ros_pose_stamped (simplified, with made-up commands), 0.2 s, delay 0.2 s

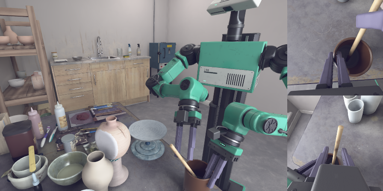R 522 13 919, 58 24 -78, -5 -94 -32, 34. L 499 91 844, 43 -15 -89, -33 -94 0, 8. Camera 899 173 1259, -72 -61 -34, -65 76 -1
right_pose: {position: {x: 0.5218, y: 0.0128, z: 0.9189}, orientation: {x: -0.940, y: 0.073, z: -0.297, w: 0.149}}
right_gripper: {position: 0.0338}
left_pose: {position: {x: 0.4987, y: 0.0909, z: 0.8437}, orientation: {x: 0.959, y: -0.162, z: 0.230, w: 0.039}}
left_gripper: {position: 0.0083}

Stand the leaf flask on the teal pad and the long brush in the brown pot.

right_pose: {position: {x: 0.5049, y: 0.0054, z: 0.9449}, orientation: {x: -0.940, y: 0.073, z: -0.297, w: 0.149}}
left_pose: {position: {x: 0.4992, y: 0.0903, z: 0.8439}, orientation: {x: 0.959, y: -0.162, z: 0.231, w: 0.038}}
left_gripper: {position: 0.0254}
